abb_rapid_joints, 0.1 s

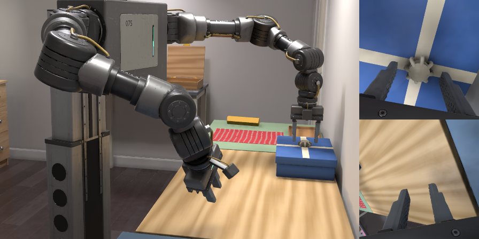R joints 80 55 -103 93 -43 24 -48, 514 -275 119, 0 64 -77, 0 -77 -64, 30. L joints 92 45 -117 78 -65 6 50, 561 432 104, 0 0 -100, 96 27 0, 65. Torso joints 781. Base. Camera 957 -1305 523, -45 87 -20, 89 47 1
T_ROB_R: MoveAbsJ [79.8,54.7,-103.3,93.0,-43.1,24.2,-48.4], vmax, fine, tool0;
T_ROB_R: g_MoveTo 30.2;
T_ROB_L: MoveAbsJ [92.1,45.0,-117.2,78.4,-65.0,6.2,50.3], vmax, fine, tool0;
T_ROB_L: g_MoveTo 64.9;
Set_torso [781.4];
Set_base [0.0,0.0,0.0];

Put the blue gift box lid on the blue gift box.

T_ROB_R: MoveAbsJ [79.8,54.8,-103.3,93.1,-43.1,24.2,-48.4], vmax, fine, tool0;
T_ROB_L: MoveAbsJ [96.3,46.9,-115.4,82.9,-69.1,7.2,52.1], vmax, fine, tool0;
